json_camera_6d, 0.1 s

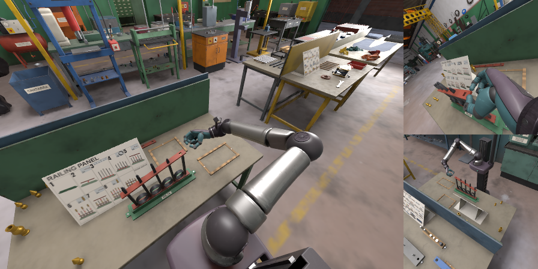R -74 61 751, -59 77 -23, -76 -44 48, 4, tips 18 31 107, 19 57 108, 6 43 74, -10 40 66, -22 39 59. Base. Head -31 45. Camera 856, 0 -71 -71
{"arm": {"position": [-0.074, 0.061, 0.751], "rotation": [-0.268, -0.458, -0.848, -0.759, -0.442, 0.479], "gripper": 0.004, "thumb": [0.018, 0.031, 0.107], "index": [0.019, 0.057, 0.108], "middle": [0.006, 0.043, 0.074], "ring": [-0.010, 0.040, 0.066], "little": [-0.022, 0.039, 0.059]}, "base": [0.000, 0.000, 0.000], "head": [-0.542, 0.784]}

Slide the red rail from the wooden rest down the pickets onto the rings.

{"arm": {"position": [-0.068, 0.088, 0.780], "rotation": [-0.194, -0.531, -0.825, -0.737, -0.477, 0.479], "gripper": 0.000, "thumb": [0.018, 0.035, 0.107], "index": [0.019, 0.052, 0.108], "middle": [0.006, 0.044, 0.075], "ring": [-0.010, 0.040, 0.066], "little": [-0.022, 0.039, 0.059]}, "base": [0.000, 0.000, 0.000], "head": [-0.541, 0.785]}
